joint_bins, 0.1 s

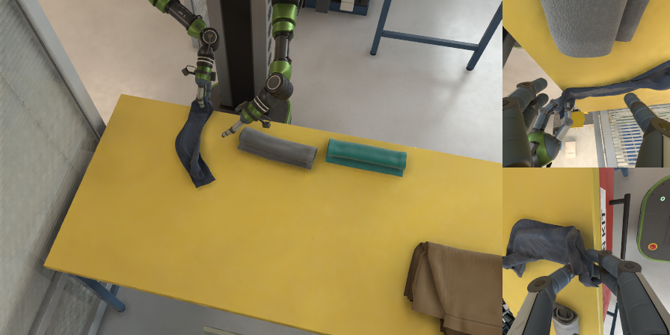R joints -66 -22 92 -74 -61 -79, 324 -38 836, 44 0 -90, -90 0 -44, 0, tips 0 -9 146, 12 7 148, -12 7 147. L joints 8 -15 93 60 -53 144, 410 107 878, -2 -62 -78, 97 -20 14, 106, tips 0 62 146, 12 -60 147, -12 -60 146. Torso joints 779. Base. Camera 1323 444 2328, -45 -14 -88, -24 97 -3

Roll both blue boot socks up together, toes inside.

140 130 133 148 135 105 0 128 128 128 128 128 128 128 128 128 128 128 128 128 128 128 214 128 128 128 128 128 128 128 128 128 128 128 128 128
